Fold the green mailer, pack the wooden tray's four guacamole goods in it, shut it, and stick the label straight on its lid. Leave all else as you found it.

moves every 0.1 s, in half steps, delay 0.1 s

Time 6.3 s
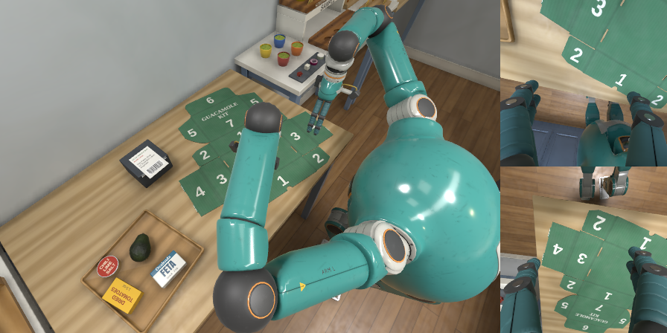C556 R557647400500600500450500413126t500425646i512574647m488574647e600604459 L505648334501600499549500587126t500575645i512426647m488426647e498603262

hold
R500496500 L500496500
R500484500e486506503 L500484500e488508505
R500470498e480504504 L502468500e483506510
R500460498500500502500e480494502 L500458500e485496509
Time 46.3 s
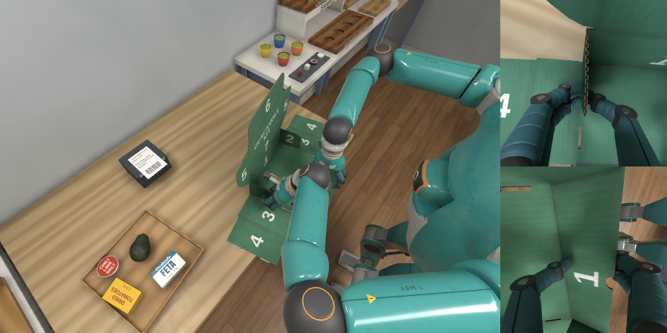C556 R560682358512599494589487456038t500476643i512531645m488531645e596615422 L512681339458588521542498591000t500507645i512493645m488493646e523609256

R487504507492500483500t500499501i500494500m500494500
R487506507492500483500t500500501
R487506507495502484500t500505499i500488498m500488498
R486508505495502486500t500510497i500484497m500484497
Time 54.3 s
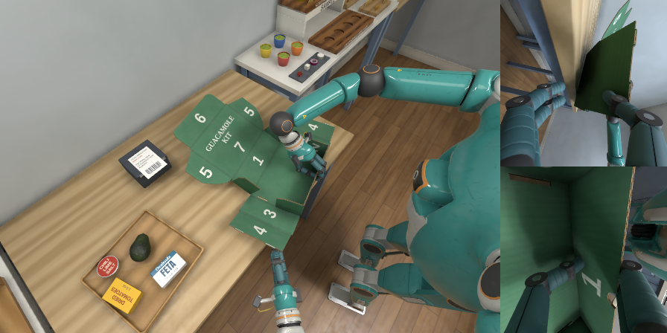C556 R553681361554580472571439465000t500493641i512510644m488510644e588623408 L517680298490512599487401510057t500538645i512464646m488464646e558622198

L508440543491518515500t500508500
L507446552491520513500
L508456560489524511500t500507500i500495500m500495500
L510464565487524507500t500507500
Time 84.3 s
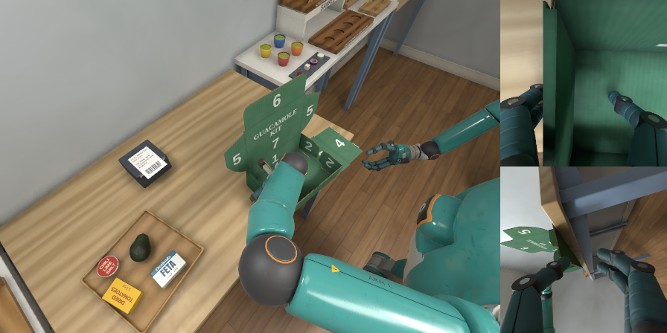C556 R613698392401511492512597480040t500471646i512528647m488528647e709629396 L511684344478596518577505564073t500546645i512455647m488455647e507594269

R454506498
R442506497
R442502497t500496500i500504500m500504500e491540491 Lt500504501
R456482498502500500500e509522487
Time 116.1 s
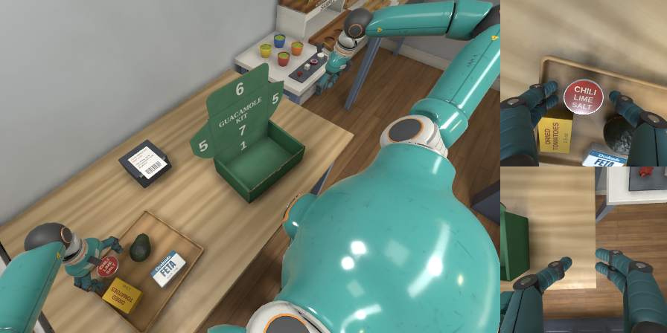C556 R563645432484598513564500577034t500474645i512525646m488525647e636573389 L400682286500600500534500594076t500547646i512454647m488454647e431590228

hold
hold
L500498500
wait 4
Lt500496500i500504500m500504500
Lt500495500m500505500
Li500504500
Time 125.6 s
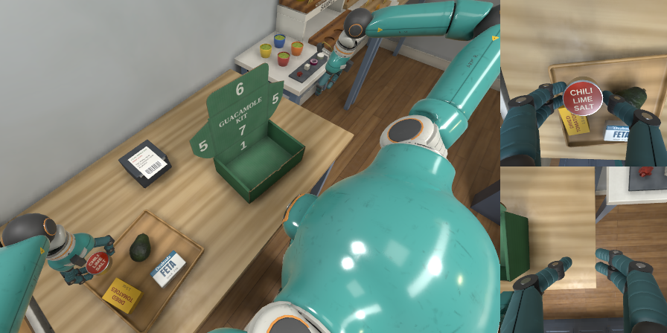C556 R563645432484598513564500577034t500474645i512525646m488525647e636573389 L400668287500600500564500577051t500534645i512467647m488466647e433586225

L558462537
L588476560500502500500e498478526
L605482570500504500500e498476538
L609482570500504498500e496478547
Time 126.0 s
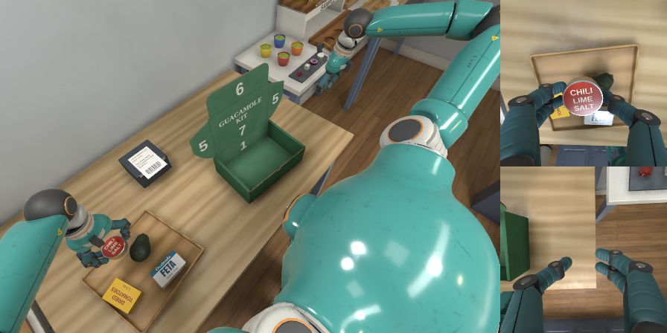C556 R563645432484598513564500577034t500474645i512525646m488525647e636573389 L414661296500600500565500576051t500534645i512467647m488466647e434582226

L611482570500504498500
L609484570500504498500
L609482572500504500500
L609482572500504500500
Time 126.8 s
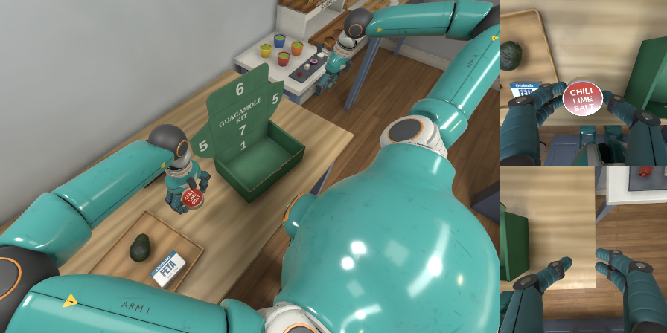C556 R563645432484598513564500577034t500474645i512525646m488525647e636573389 L464654329500600499569501573051t500534645i512467647m488466647e437573264

L582498565502504500500
L582502565502504500500
L584502564
L584500564500502498500
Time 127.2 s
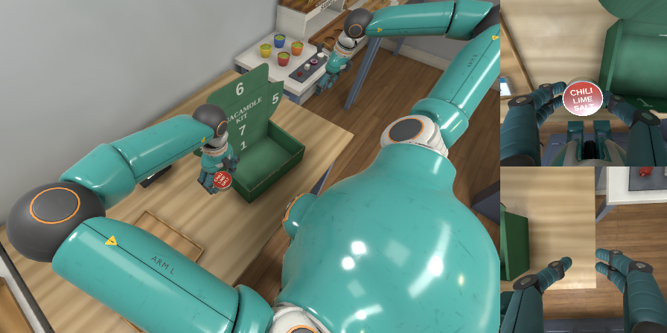C556 R563645432484598513564500577034t500474645i512525646m488525647e636573389 L480654342500600500571500571051t500534645i512467647m488466647e443573278

L582502565500504498500e556502581
L582502565
L582502565502502500500
L582502563502504500500
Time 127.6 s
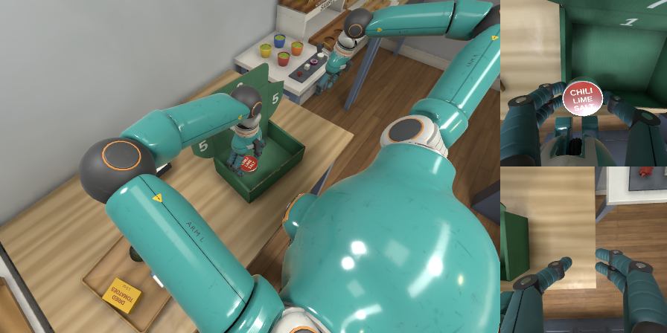C556 R563645432484598513564500577034t500474645i512525646m488525647e636573389 L500654358500600500572500569051t500534645i512467647m488466647e458574300

L578508559500504500500
L569520554
L543544534
L517566512502502500500
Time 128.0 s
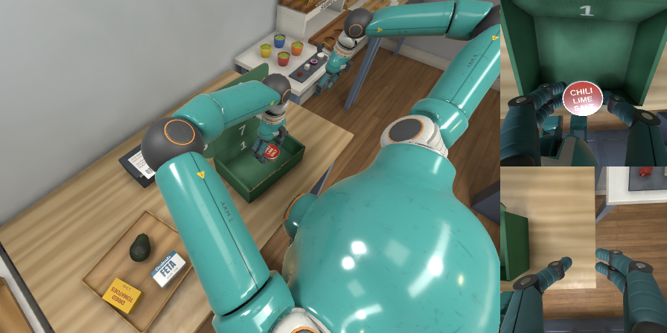C556 R563645432484598513564500577034t500474645i512525646m488525647e636573389 L515659369500600499573501568051t500534645i512467647m488466647e471580312

L502576502
L500576500
L498566500
L500554500e505526508
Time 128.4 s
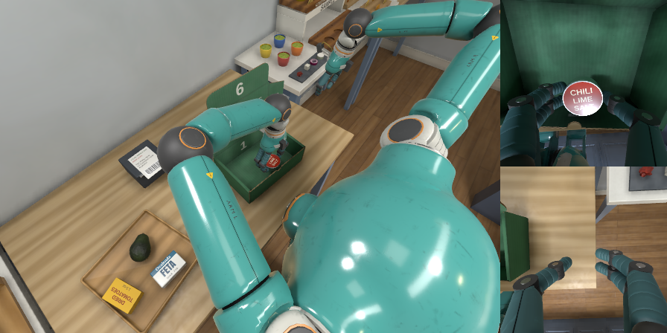C556 R563645432484598513564500577034t500474645i512525646m488525647e636573389 L515675369500600500574500567051t500534645i512467647m488466647e472590315

L500542500e505518506
L500532500
L500518500
hold
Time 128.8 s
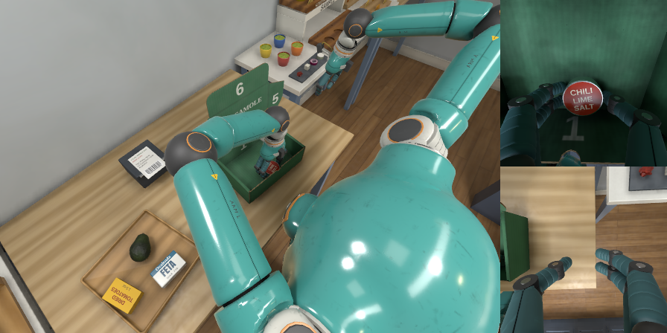C556 R563645432484598513564500577034t500474645i512525646m488525647e636573389 L515682369500600500574500567051t500534645i512467647m488466647e473593316

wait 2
Lt500496500i500503500m500503500
Lt500501500i500501500m500501500
Lt500502500i500498500m500498500
Lt500503500i500497500m500497500
Lt500503500i500496500m500496500
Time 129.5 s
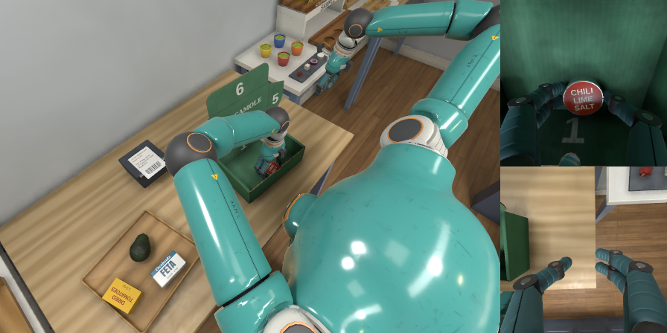C556 R563645432484598513564500577034t500474645i512525646m488525647e636573389 L515682369500600500574500567055t500537645i512465647m488464647e473593316

Lt500507500i500492500m500492500
Li500492500m500494500
Lt500505500
hold
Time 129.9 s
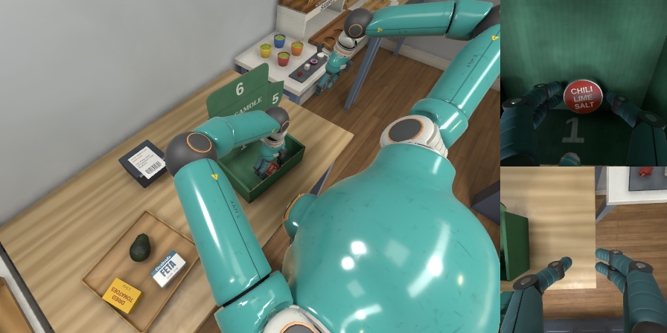C556 R563645432484598513564500577034t500474645i512525646m488525647e636573389 L515682369500600500574500567068t500543645i512458647m488458647e473593316

hold
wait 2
L500474500
L500446500
L498422500
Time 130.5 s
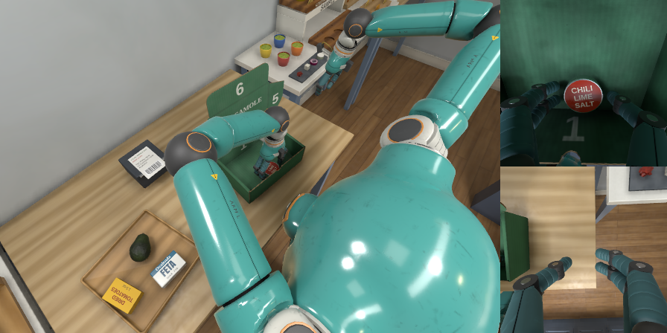C556 R563645432484598513564500577034t500474645i512525646m488525647e636573389 L515678369500600500574500567070t500544645i512457647m488457647e472590315

L500412498t500504500i500496500m500496500
L496406496500496500500t500513500i500488500m500487500
L485414489500492500500t500516500i500483500m500483500
L449444467498476500500t500514500
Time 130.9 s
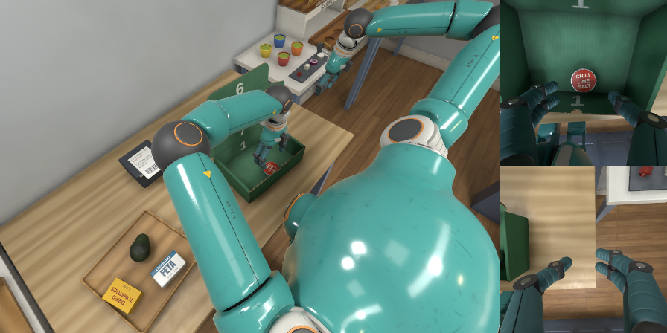C556 R563645432484598513564500577034t500474645i512525646m488525647e636573389 L514659369500600500573500569084t500551646i512450647m488450647e470579311

L412476444498458500500e434462436
L395494430500448498500e424466421
L393496428500448500500t500501500
L393498428498448500500
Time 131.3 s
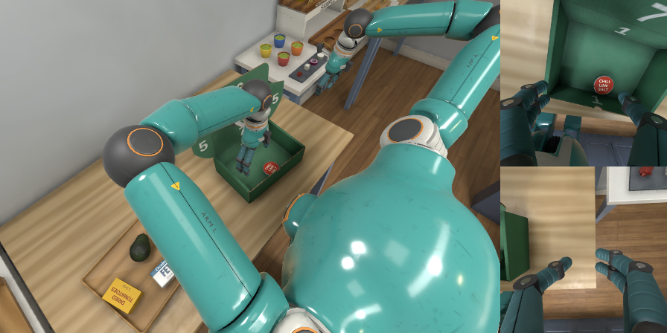C556 R563645432484598513564500577034t500474645i512525646m488525647e636573389 L495654356500600501548499588104t500561646i512440647m488440647e455571295

L393500428498446500500
L391498428500446500500
L393498428500446500500e457486402
L398502423498448500500
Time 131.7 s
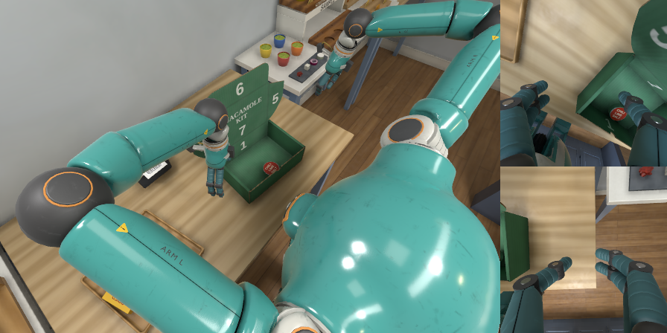C556 R563645432484598513564500577034t500474645i512525646m488525647e636573389 L475653342500600501514499599105t500562646i512440647m488440647e444570279

L404504419498450500500
L413506412498452500500
L421514405498452500500
L427516404500454500500e493504400
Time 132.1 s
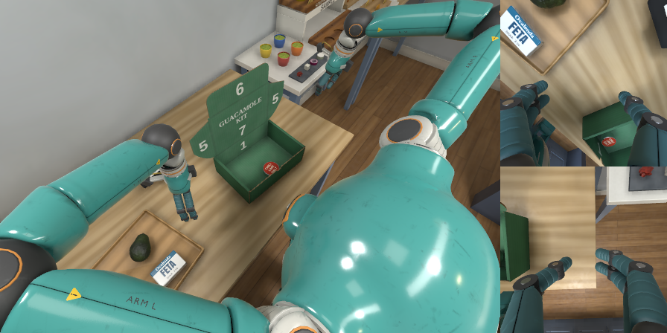C556 R563645432484598513564500577034t500474645i512525646m488525647e636573388 L452655321501600500471500596105t500562646i512440647m488440647e436570250

L431518404500454502500
L433516404498456502500
L431518402498456500500
L431518402500456500500
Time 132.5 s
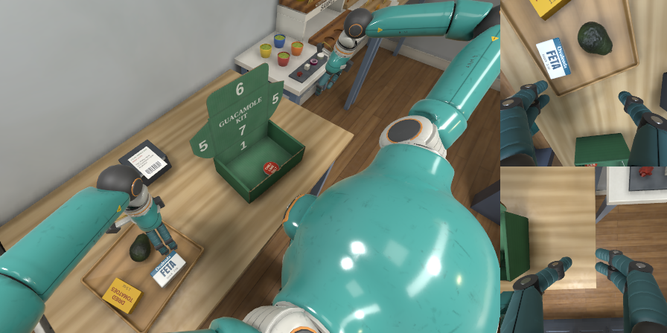C556 R563645432484598513564500577034t500474645i512525646m488525647e636573388 L436659300500600500440500580105t500562646i512440647m488440647e437573228

L430518400500456500500e520520412
L433516404498456500500e525514419
L435516408498456500500
L449516424498464500500
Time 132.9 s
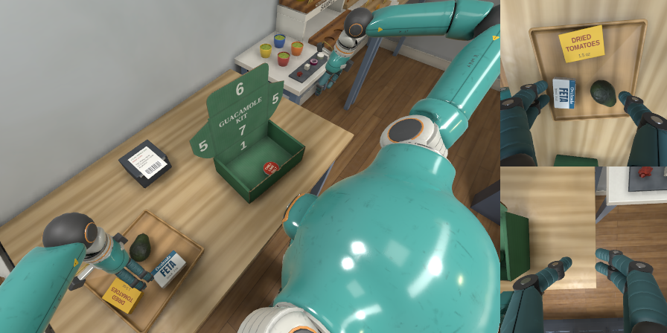C556 R563645432484598514564500577034t500474645i512525646m488525647e636573389 L422662278501600500417500555105t500562646i512440647m488440647e441578210

L461510445500476502500
L479504470500488502500
hold
hold
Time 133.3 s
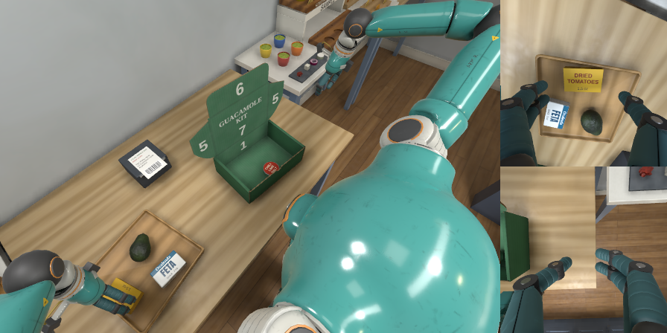C556 R563645432484598513564500577034t500474645i512525646m488525647e636573389 L415664268500600500409500541105t500562646i512440647m488440647e444580204

L500500502
L500504502
L500524502
L500546502
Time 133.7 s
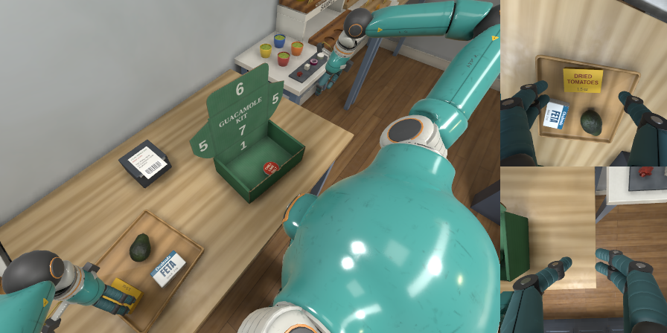C556 R563645432484598513564500577034t500474645i512525646m488525647e636573389 L415665269500600500409500542105t500562646i512440647m488440647e443580205

L500556504
L500558504
L500554502
L500544500
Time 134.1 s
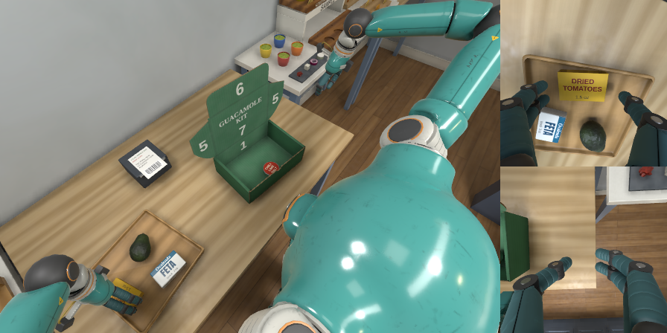C556 R563645432484598513564500577034t500474645i512525646m488525647e636573389 L415677269500600500409500542105t500562646i512440647m488440647e440582210

L500524500
L502508500
hold
Lt500495500i500503500m500504500
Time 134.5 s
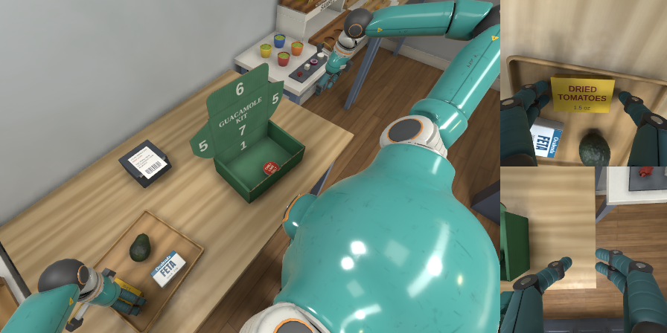C556 R563645432484598513564500577034t500474645i512525646m488525647e636573389 L415682269500600500409500542105t500562646i512440647m488440647e439583211

Lt500494500i500504500
Li500504500m500505500
Li500504500m500505500
Li500504500m500505500
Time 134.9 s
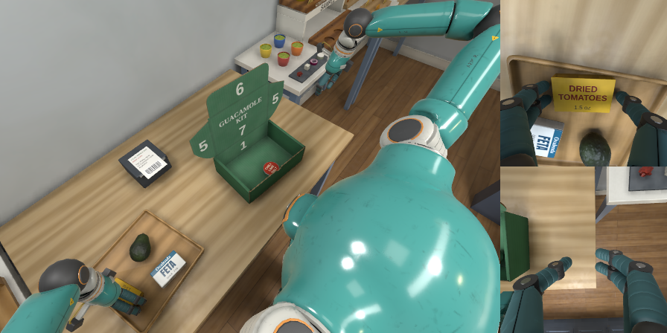C556 R563645432484598513564500577034t500474645i512525646m488525647e636573389 L415682269500600500409500542095t500556646i512443647m488444647e439583211

Lt500499500i500504500m500505500
Lt500498500i500504500m500505500
Lt500497500i500504500m500505500
Lt500496500i500505500m500505500
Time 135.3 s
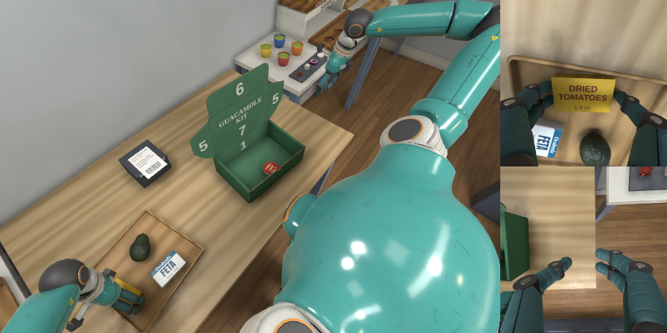C556 R563645432484598513564500577034t500474645i512525646m488525647e636573389 L415682269500600500409500542089t500555646i512448647m488450647e439583211

Lt500496500i500505500m500505500
Lt500496500i500505500m500505500
Lt500501500i500505500m500501500
Li500505500m500499500
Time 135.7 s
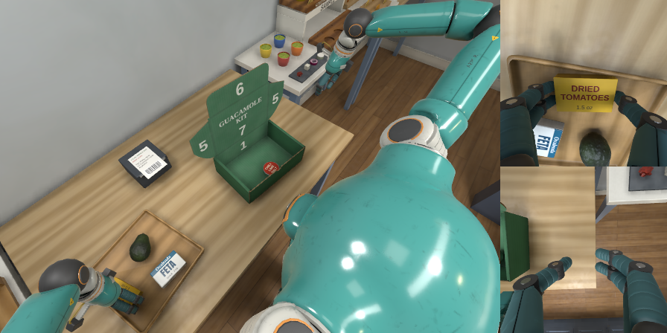C556 R563645432484598513564500577034t500474645i512525646m488525647e636573389 L415682269500600500409500542082t500553646i512453647m488453647e439583211

Lt500496500i500501500m500502500
Lt500492500i500502500m500505500
hold
Lt500492500i500505500m500506500
Lt500493500
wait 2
L500476500
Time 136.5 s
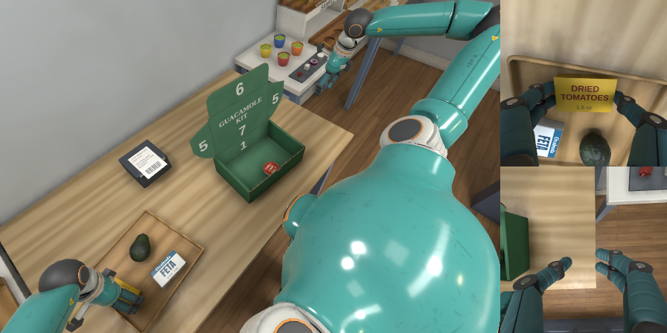C556 R563645432484598513564500577034t500474645i512525646m488525647e636573389 L415682269500600500409500542080t500551645i512453647m488454647e439583211

L500450498
L500434498
L502432502
L512438517
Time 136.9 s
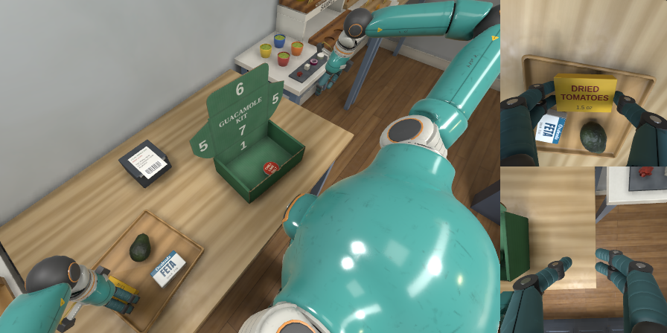C556 R563645432484598513564500577034t500474645i512525646m488525647e636573389 L415671269500600500409499542080t500551645i512453647m488454647e442581206

L526448538500502498500
L547464570500506498500
L565478596498510500500
L574484608498512500500e472470591
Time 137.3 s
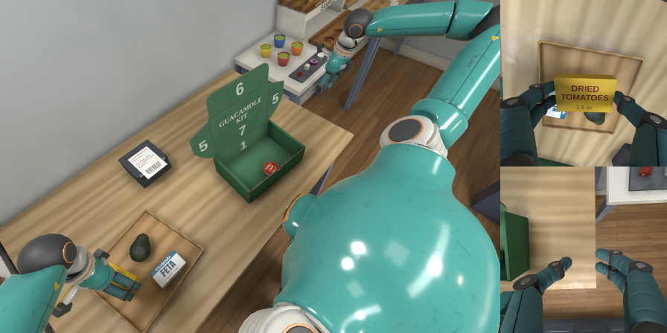C556 R563645432484598514564500577034t500474645i512525646m488525647e636573389 L423661280500600500410500544080t500551645i512453647m488454647e439578215

L577482611500510500500
L577482609502510500500
L579482609502510498500
L576482607500510498500e499480619
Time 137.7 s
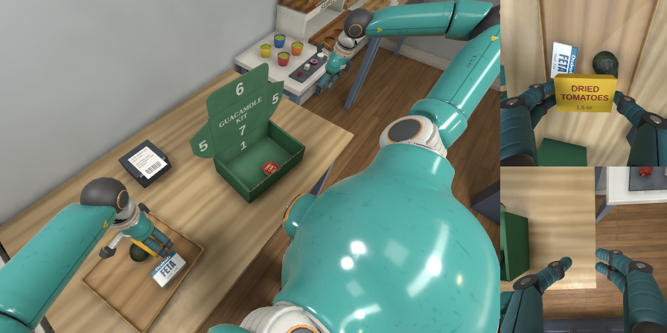C556 R563645432484598513564500577034t500474645i512525646m488525647e636573389 L439657304500600500414500552080t500551645i512453647m488454647e435572238

L576482607500510500500e509480622
L578486605502510500500e517484615
L579490597502510498500e524492608
L578492587502510498500e529494600
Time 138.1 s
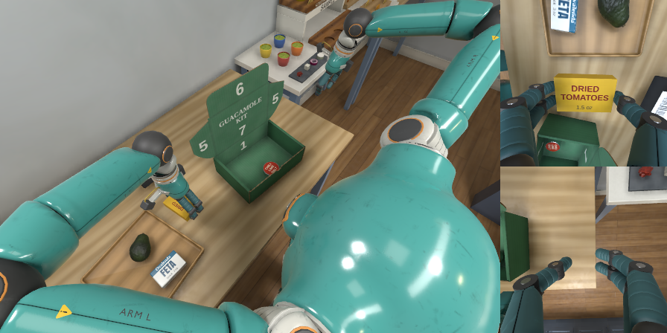C556 R563645432484598513564500577034t500474645i512525646m488525647e636573389 L456654327500600499419500558080t500551645i512453647m488454647e439569263

L578498577500508500500
L579500573500506500500
L579500571502508500500
L579500571502508500500
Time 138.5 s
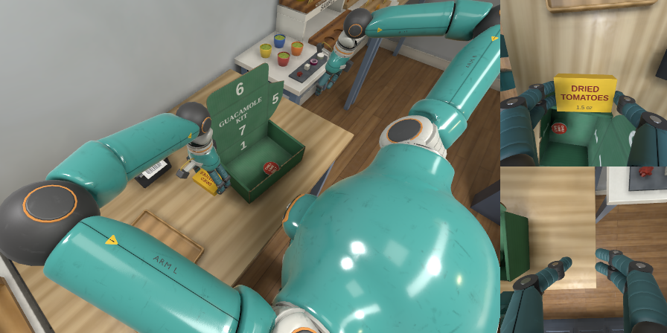C556 R563645432484598513564500577034t500474645i512525646m488525647e636573389 L473653345500600499422500563080t500551645i512453647m488454647e447569283

L581502571502506500500
L581502571500506500500
L579502571500508500500
L579502571502508498500
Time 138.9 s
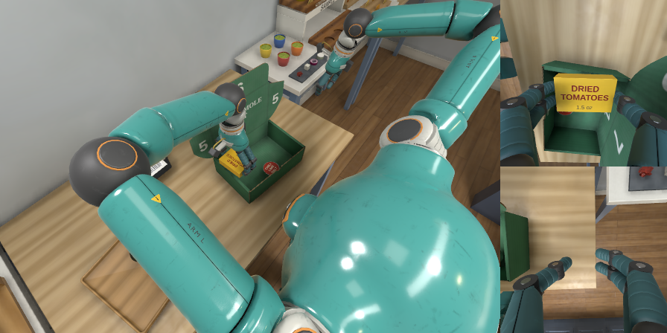C556 R563645432484598513564500577034t500474645i512525646m488525647e636573389 L491654360500600499426500567080t500551645i512453647m488454647e460572301

L579502569502508498500
L579502569500508500500
L581502571500508500500
L577508569502506500500
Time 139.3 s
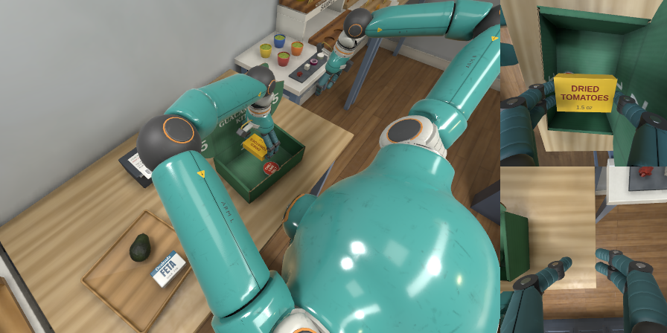C556 R563645432484598513564500577034t500474645i512525646m488525647e636573389 L506654374500600499429501571080t500551645i512453647m488454647e472577311

L568518562502506500500
L542544538
L515568515
L500578504
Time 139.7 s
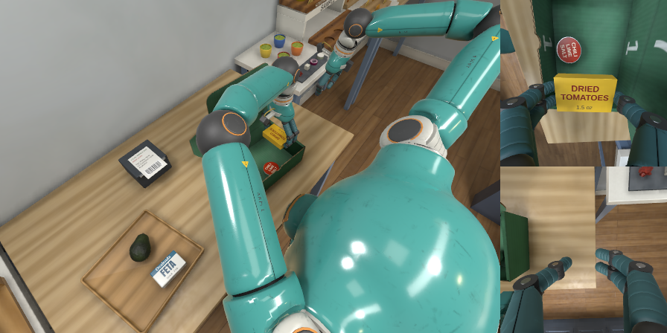C556 R563645432484598513564500577034t500474645i512525646m488525647e636573389 L520659386500600499432501574080t500551645i512453647m488454647e488586321

L500578500
L500568500
L500556500
L500544500
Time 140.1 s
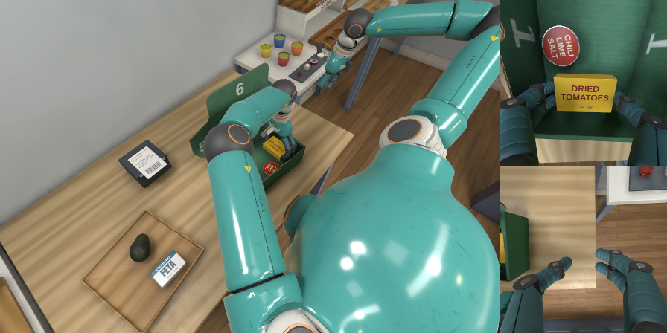C556 R563645432484598513564500577034t500474645i512525646m488525647e636573389 L521677387500600500432501574080t500551645i512453647m488454647e490597323

L500532500
L500516500
L500506500
hold
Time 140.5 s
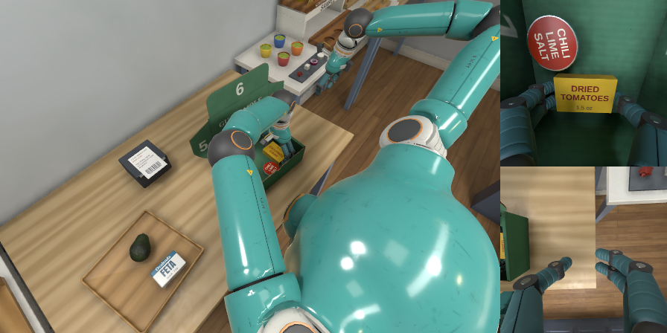C556 R563645432484598513564500577034t500474645i512525646m488525647e636573389 L521683387500600500432500574080t500551645i512453647m488454647e490600323

hold
Lt500496500i500504500m500505500
Lt500499500i500501500m500502500
Lt500501500i500499500m500499500
Lt500502500i500498500m500498500
Lt500503500i500496500m500496500
Lt500504500i500495500m500495500
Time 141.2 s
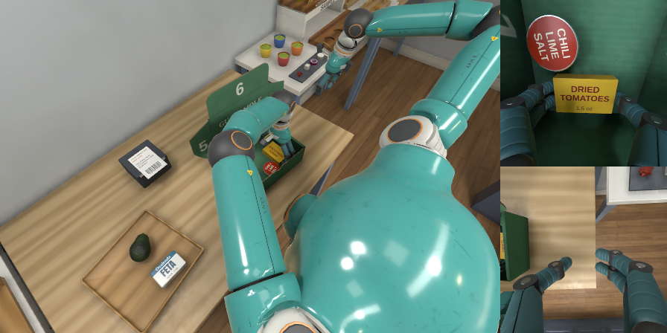C556 R563645432484598513564500577034t500474645i512525646m488525647e636573389 L521683387500600500432500574084t500553645i512451647m488452647e490600323

Lt500506500i500492500m500491500
Lt500504500m500493500
hold
hold
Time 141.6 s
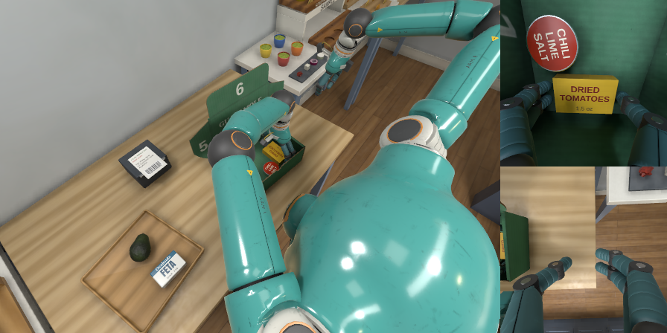C556 R563645432484598513564500577034t500474645i512525646m488525647e636573389 L521683387500600500432500574097t500558645i512444647m488444647e490600323

hold
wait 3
L500474500
L500444500
L500422500e497446492
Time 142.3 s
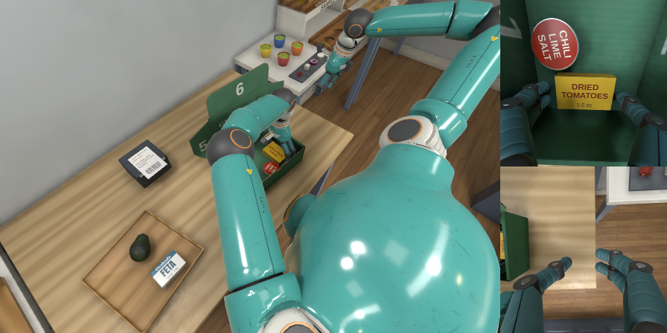C556 R563645432484598513564500577034t500474645i512525646m488525647e636573389 L521677387500600500432500574097t500558645i512444647m488444647e489596323

L498412498t500502500i500497500m500497500
L496406496500502500500
L487412489500504500500i500498500m500498500
L456442462500514500500
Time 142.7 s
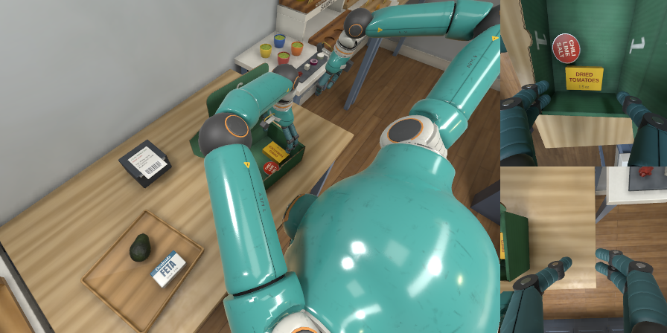C556 R563645432484598513564500577034t500474645i512525646m488525647e636573389 L519657386500600500433500575101t500559645i512441647m488441647e487583320

L423474433500526500500
L406492416500530500500
L401496413498532500500
L403498413498532500500
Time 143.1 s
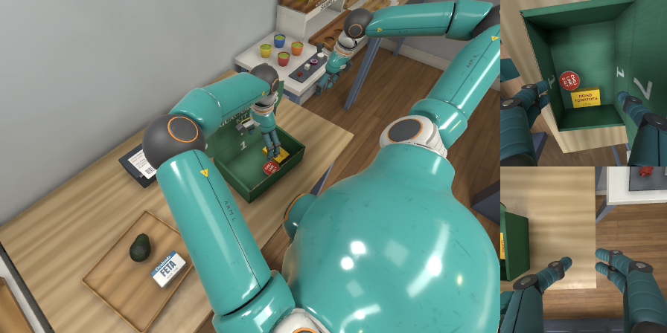C556 R563645432484598513564500577034t500474645i512525646m488525647e636573389 L500654369500600501451500587101t500560645i512441647m488441647e465576306

L404500415498532500500
L401500413498532500500e421488407
L401498413500532500500
L403498413500532502500
